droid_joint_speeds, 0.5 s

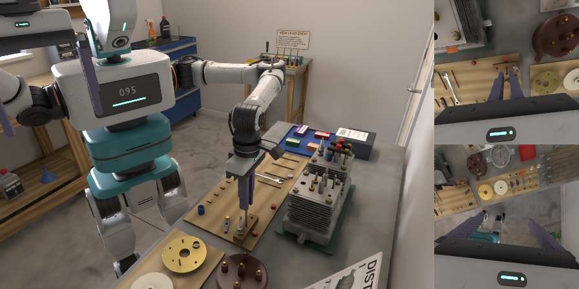R joints 151 28 -121 75 -41 107 -140, 420 -200 461, 0 0 -100, 0 -100 0, 128. L joints 95 36 -95 94 -86 87 -99, 489 168 120, 0 0 -100, 41 -91 0, 16. Torso joints 388. Base. Camera 953 -205 652, -73 46 -50, 55 83 -5

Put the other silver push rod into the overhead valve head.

[0.00, 0.00, 0.00, 0.00, 0.00, 0.00, 0.00, 0.00, -0.08, 0.00, -0.04, 0.00, -0.07, -0.08, 0.01, 0.88, 0.000, 0.000, 0.000, 0.000]
